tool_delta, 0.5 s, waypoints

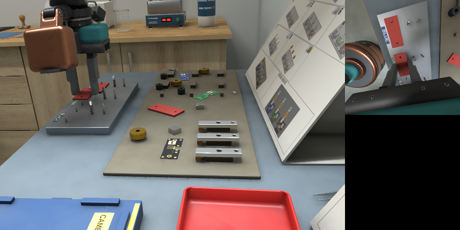R -183 189 611, 0 100 0, 100 0 -9, 29. Camera 230, -2 38 92, 100 5 0

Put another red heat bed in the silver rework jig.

R500500507500500500494
